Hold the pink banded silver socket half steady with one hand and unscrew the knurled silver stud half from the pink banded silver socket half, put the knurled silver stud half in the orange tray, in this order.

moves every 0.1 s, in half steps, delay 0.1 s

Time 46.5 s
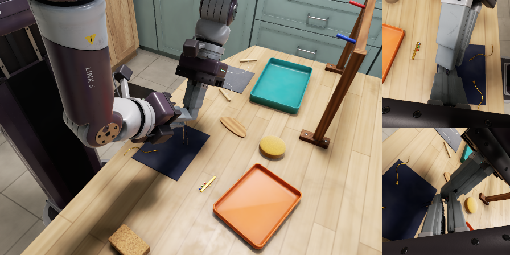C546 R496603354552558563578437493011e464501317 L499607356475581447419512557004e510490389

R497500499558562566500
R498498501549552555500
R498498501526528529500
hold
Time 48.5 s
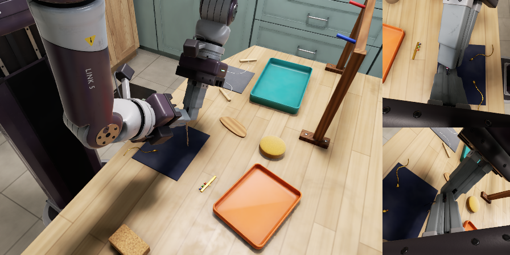C546 R496603354553557563566426512004e464501317 L499607356475581447419512557004e510490389

R498496501441438432500
R500496500444440433500
R500496500442438434500
R499498498442438434500
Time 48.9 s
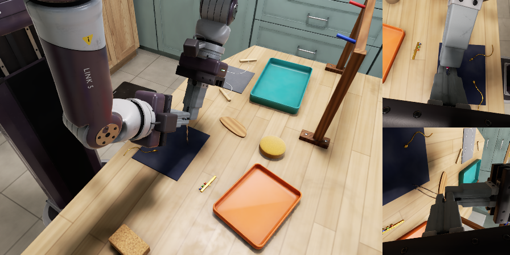C546 R496603354553557563506424564004e463501318 L499606356475581447419512557004e510490389

R497496499444440433500
R497496499444440433500e496500497
R498496501441438432500
R498496501441438432500
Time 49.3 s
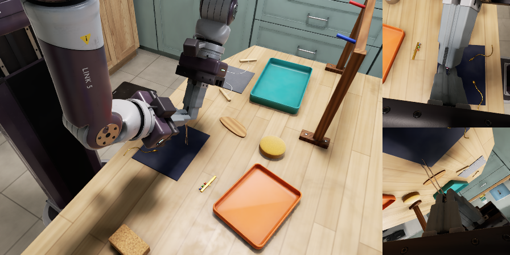C546 R496603354552557563435479573004e462501318 L499606356475581447419512557004e510490389

R498496501442438434500
R497496499444438433500
R497496499444438433500
R497496499444440433500
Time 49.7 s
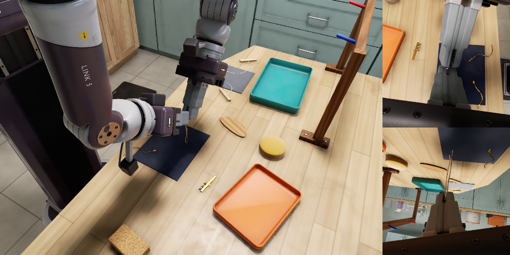C546 R496603354552558563415543530004e460501319 L499606356474581447419512557004e510490389

R497496499444440433500
R497496499444438433500
R497496499441438432500
R497496499442440434500
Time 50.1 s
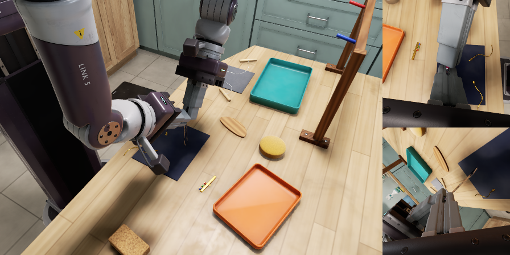C546 R496603354552558563443578476004e458501319 L499606356475581447419512557004e510490389

R498498501444438433500e495504503
R497500502444438433500
R497498499441438432500
R497498499448444440500
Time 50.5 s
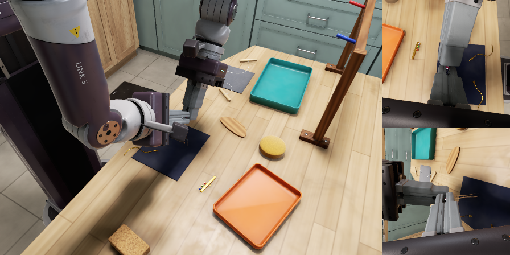C546 R495603353553557563516566426004e455501320 L499607356475581447419512557004e510491389

R498498501469468465500
hold
R498498501499498498500
hold
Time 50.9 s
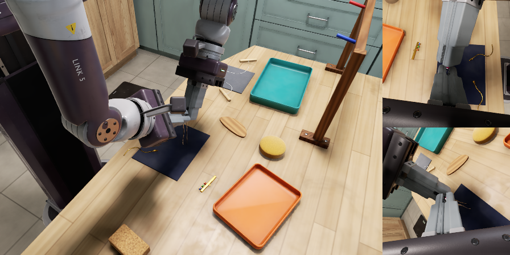C546 R495603354553558563537551422004e454501321 L499607356475581447419512557004e510491389

hold
hold
hold
hold
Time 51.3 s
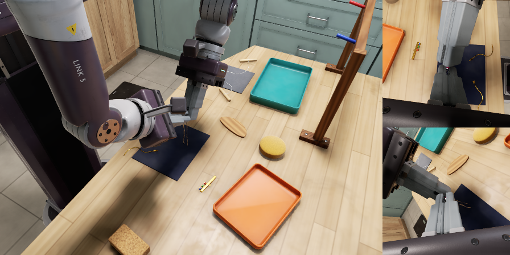C546 R495603354552557563537551422004e454502321 L499607356475581447419512557004e510491389

hold
hold
hold
hold
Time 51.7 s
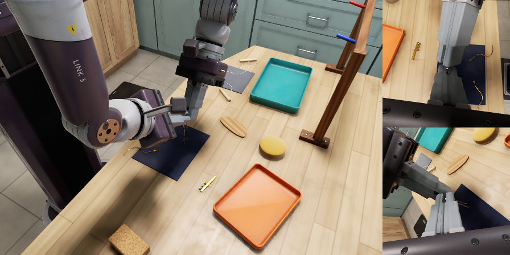C546 R495603354552557563537551422004e454502321 L499607356475581447419512557004e510491389

hold
hold
hold
hold
